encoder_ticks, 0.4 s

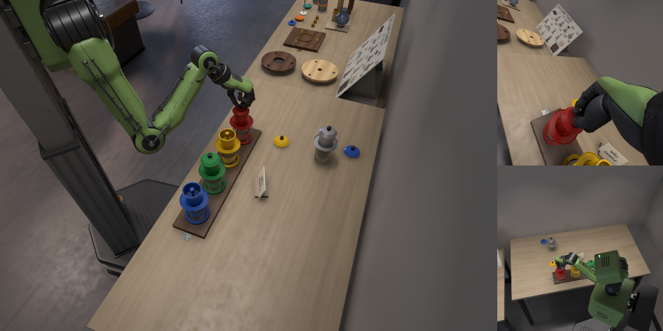R joints 6 12 128 -99 20, 463 -227 177, 0 0 -100, 95 -30 0, 5, tips 15 36 124, 24 54 125, 6 57 125, -10 43 56. Torso joints 785. Base. Camera 61 -1000 900, 31 56 -77, 87 -49 0
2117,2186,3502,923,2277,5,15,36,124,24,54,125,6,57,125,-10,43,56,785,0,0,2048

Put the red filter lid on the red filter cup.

2113,2186,3500,930,2279,0,15,39,123,23,53,125,6,54,124,-10,43,56,785,0,0,2048
